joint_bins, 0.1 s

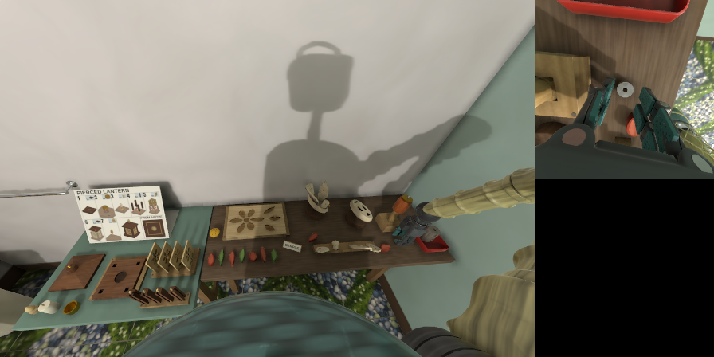R joints 122 59 -8 91 -52 -24 -85, 525 -739 54, 1 0 -100, -98 22 -1, 43. Torso joints 844. Camera 132 -18 917, 72 -6 -69, -9 -100 -1

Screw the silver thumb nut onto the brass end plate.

123 129 132 125 129 129 127 95 128
